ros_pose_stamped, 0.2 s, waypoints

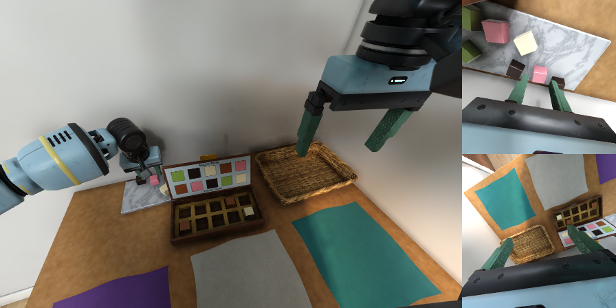R 384 -197 358, 0 0 -100, 0 100 0, 110. L 621 238 61, 20 5 -98, -24 97 1, 43. Base. Head -6 43. Camera 200 -9 527, 73 -7 -68, -10 -99 0
right_pose: {position: {x: 0.3843, y: -0.1975, z: 0.3580}, orientation: {x: 0.000, y: 1.000, z: 0.000, w: 0.000}}
right_gripper: {position: 0.1100}
left_pose: {position: {x: 0.6211, y: 0.2379, z: 0.0610}, orientation: {x: -0.120, y: 0.987, z: 0.015, w: 0.102}}
left_gripper: {position: 0.0433}
base: {forward: 0.0000, left: 0.0000, turn_left: 0.000}
head: {pan: -0.101, tilt: 0.749}

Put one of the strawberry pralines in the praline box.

right_pose: {position: {x: 0.3844, y: -0.1973, z: 0.3578}, orientation: {x: 0.000, y: 1.000, z: 0.000, w: 0.000}}
left_pose: {position: {x: 0.6216, y: 0.2376, z: 0.0473}, orientation: {x: -0.121, y: 0.987, z: 0.015, w: 0.103}}
left_gripper: {position: 0.0403}
base: {forward: -0.0002, left: -0.0001, turn_left: 0.000}
head: {pan: -0.103, tilt: 0.748}
